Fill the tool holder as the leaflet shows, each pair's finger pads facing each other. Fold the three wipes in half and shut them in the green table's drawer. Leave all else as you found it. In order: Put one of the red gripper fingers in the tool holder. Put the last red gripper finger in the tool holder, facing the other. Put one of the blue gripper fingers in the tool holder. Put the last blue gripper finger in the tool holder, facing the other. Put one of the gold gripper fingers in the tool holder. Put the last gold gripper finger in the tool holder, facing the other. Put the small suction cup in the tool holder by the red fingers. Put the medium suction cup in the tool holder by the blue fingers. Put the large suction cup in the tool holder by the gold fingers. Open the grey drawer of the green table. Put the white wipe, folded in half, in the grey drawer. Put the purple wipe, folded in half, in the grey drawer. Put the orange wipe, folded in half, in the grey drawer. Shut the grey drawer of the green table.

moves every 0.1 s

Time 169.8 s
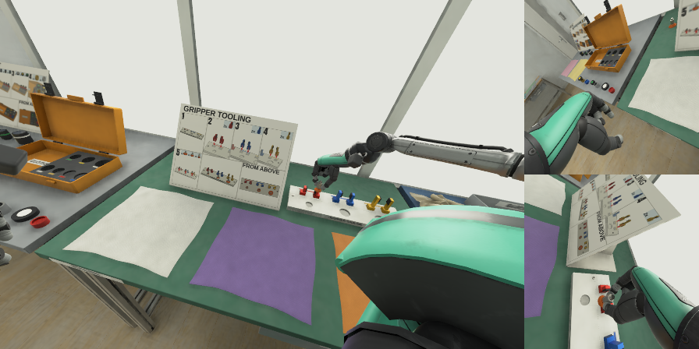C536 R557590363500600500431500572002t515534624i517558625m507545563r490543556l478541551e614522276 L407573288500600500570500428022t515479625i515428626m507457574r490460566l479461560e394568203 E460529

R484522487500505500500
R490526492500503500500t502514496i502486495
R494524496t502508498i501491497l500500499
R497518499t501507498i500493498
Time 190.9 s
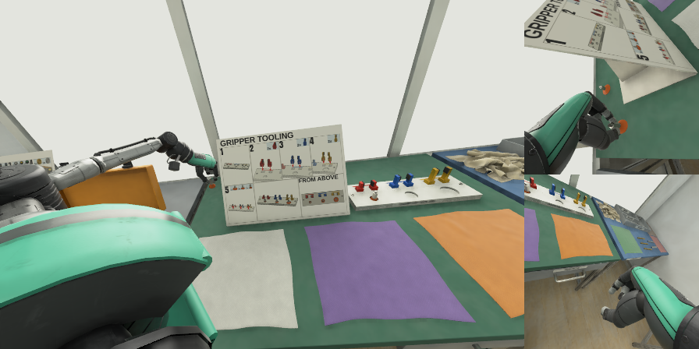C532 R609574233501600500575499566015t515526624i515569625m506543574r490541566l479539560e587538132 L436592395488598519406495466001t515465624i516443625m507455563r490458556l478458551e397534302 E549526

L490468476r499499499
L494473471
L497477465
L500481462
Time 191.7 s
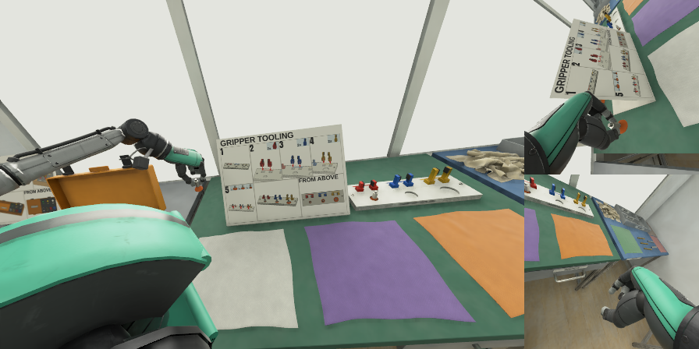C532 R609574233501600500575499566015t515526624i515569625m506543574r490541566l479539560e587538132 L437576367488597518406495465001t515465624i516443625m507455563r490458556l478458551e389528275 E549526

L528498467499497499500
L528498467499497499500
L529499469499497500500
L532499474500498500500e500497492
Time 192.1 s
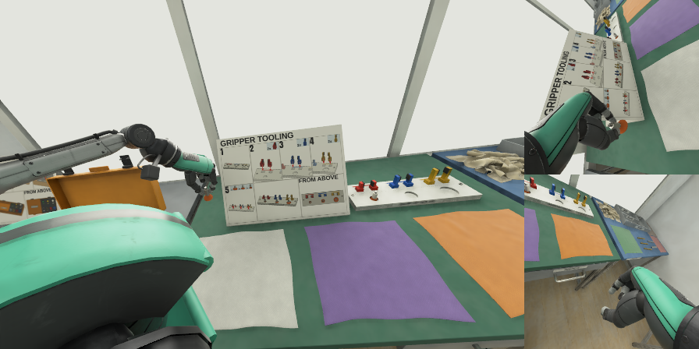C532 R609574233501600500575499566015t515526624i515569625m506543574r490541566l479539560e587538132 L451575352486598517408494460001t515465624i516443625m507455563r490458556l478458551e388524267 E549526

L536500483500498499500e500503507
L541501492500498499500e502499521
L543503496499498500500e505492530
L543503497499498500500e507491533
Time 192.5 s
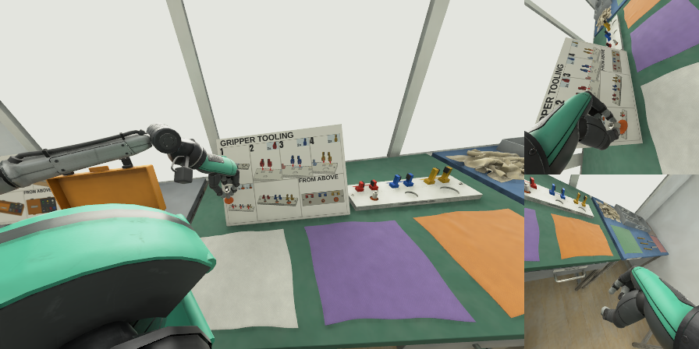C532 R609574233501600500575499566015t515526624i515569625m506543574r490541566l479539560e587538132 L468576348486598516410494458001t515465624i516443625m507455563r490458556l478458551e389523274 E549526

L544502496500498499500e509493536
L543501496501498499500e512494538
L543501495e515494540
L543502496500498500500t503485495r500499500
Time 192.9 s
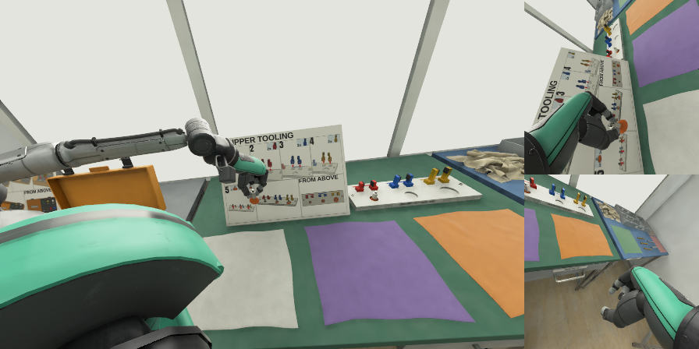C532 R609574233501600500575499566015t515526624i515569625m506543574r490541566l479539560e587539132 L487577346486598516411495455001t515465624i516443625m507455563r490458556l478458551e395520291 E549526

L543503497500498499500
L543504498500498499500
L543504499500497500500
L543505500501497500500
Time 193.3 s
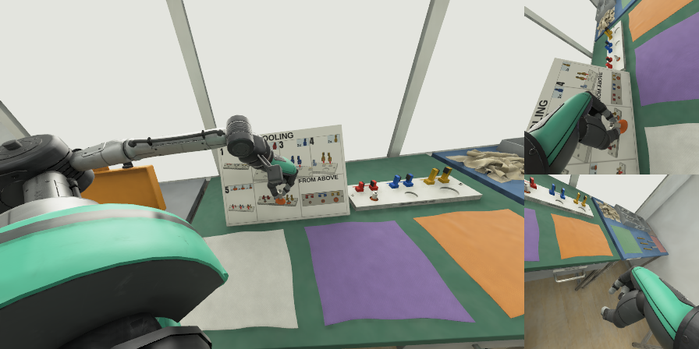C532 R609574233501600500575499566015t515526624i515569625m506543574r490541566l479539560e587538132 L506579345485598515413494452001t516465624i516443625m507455563r490457556l478458551e405528312 E549526

L543506500501497500500
L543506500500497500500
L543506500500497500500
L543506500501498499500
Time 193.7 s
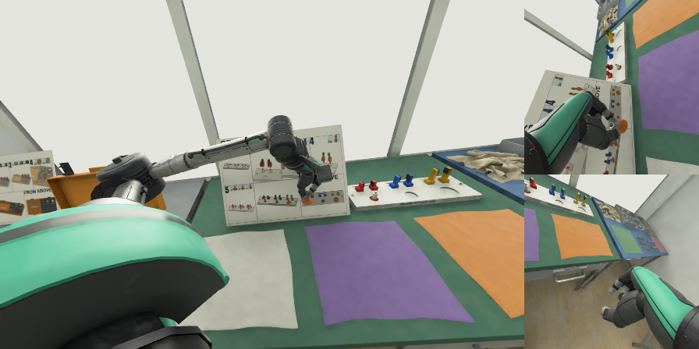C532 R609574233501600500575499566015t515526624i515569625m506543574r490541566l479539560e587538132 L524581345485598514415494448001t516465624i516443625m507455563r490457556l478458551e424546328 E549526

L543506500501498499500
L541505500501498500500
L534504500501498500500
L524503499
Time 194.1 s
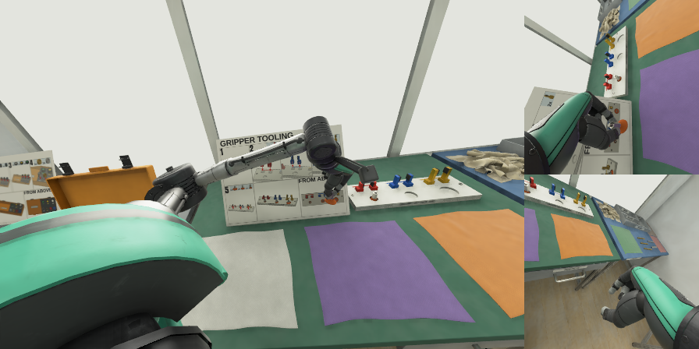C532 R609574233501600500575499566015t515526624i515569625m506543574r490541566l479539560e587538132 L539583346485598514416495445001t516465624i516443625m507455563r490457556l478458551e444558334 E549526

L512501500501499500500e514501503
L504500500
hold
hold
hold
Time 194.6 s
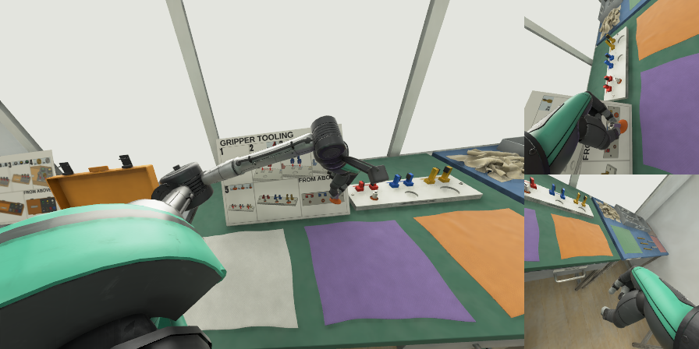C532 R609573233501600500575499566015t515526624i515569625m506543574r490541566l479539560e587538132 L542583346484598515417495444001t516465624i516443625m507455563r490457556l478458551e448558335 E549526

L499500500
L498500500 B501499500
L497499500 B503497501
L497499499 B504496502
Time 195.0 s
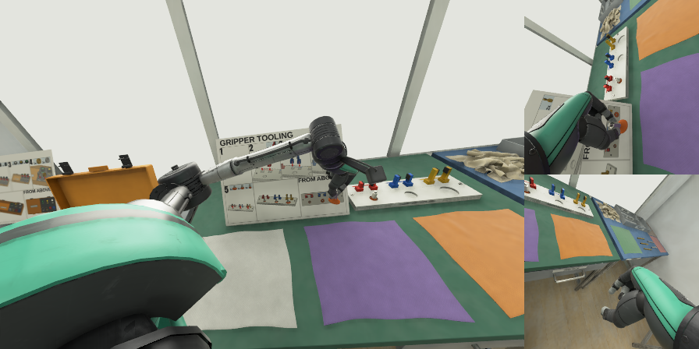C532 R609573233501600500575499566015t515526624i515569625m506543574r490541566l479539560e587538132 L541583346485598515417495444001t516465624i516443625m507455563r490457556l478458551e447558335 E549526

L497500499500501500500 B504496502
L495500499 B505495503
L493499499 B506494503
L493500499499501500500 B507494504
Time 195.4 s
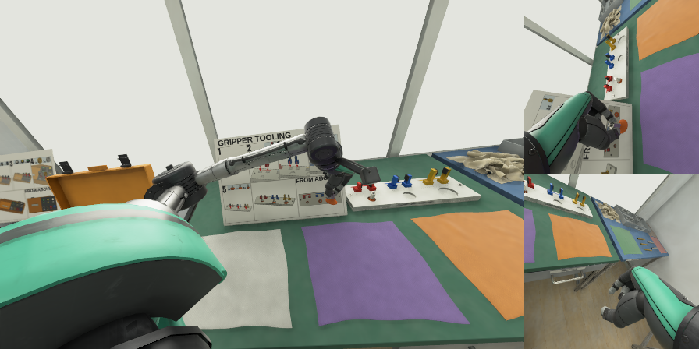C532 R609573233501600500575499566015t515526624i515569625m506543574r490541566l479539560e587538132 L539583345485598515416495445001t516465624i516443625m507455563r490457556l478458551e444557334 E549526

L493500498 B508493504
L492500499 B509492504
L492500499500501500500 B510491504
L491499499 B510490505
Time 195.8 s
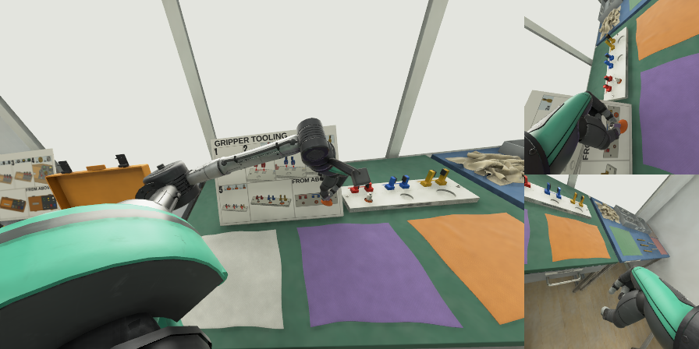C532 R609573233501600500575499566015t515526624i515569625m506543574r490541566l479539560e586538132 L535584345485598515416495447001t516465624i516443625m507455563r490457556l478458551e439555334 E549526

L490499499500501500500 B511490506
L489499498 B511490506
L489500499500501500500 B512489506
L489500499500501501500 B512489506
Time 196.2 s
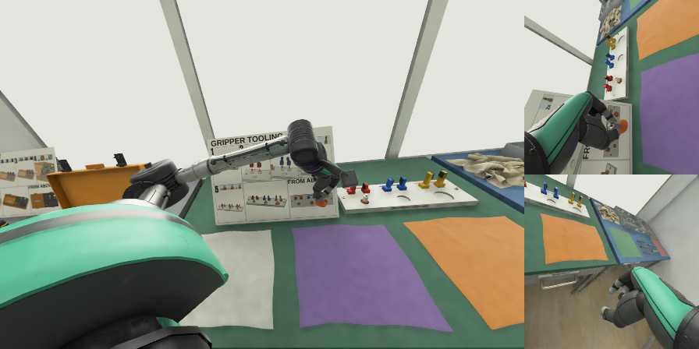C532 R609573233501600500575499566015t515526624i515569625m506543574r490541566l479539560e586538132 L531583344485598515415495448001t516465624i516443625m507455563r490457556l478458551e434553332 E549526

L489500498500501501500 B512489506
L489500498500502500500 B512488506
L488499499 B512488506
L489499499500501500500 B512488506
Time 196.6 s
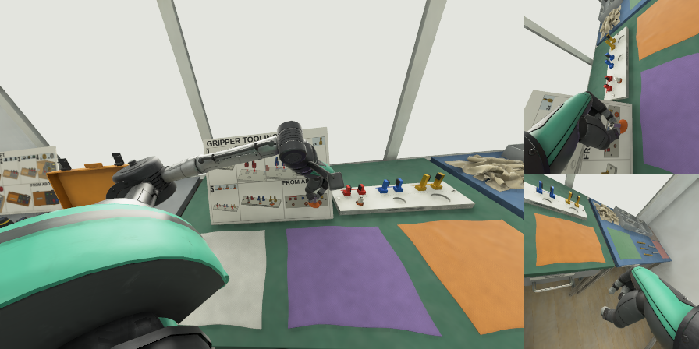C532 R609574233501600500575499566015t515526624i515569625m506543574r490541566l479539560e586538132 L526583344485598516414495449001t516465624i516443625m507455563r490457556l478458551e428550331 E549526

L488500499 B513488506
L488500499499501500500 B513489506
L489500499 B512489506
L489499499500501500500 B511489506
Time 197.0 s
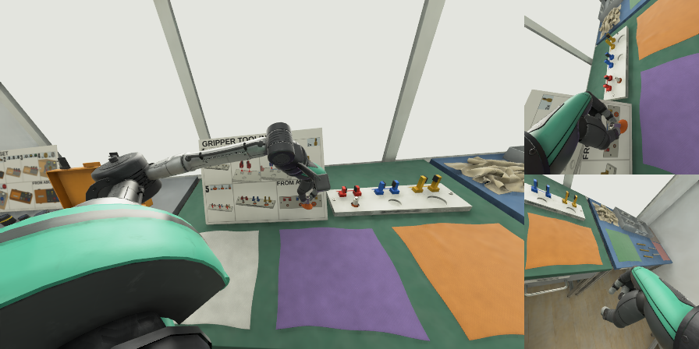C532 R609574233501600500575500566015t515526624i515569625m506543574r490541566l479539560e586538131 L521584343485598515413495451001t516465624i516443625m507455563r490457556l478458551e422545328 E549526

L489499499500502500500 B511490505
L490499499 B511490505
L491500500500501500500 B510490505
L492500500 B509491505
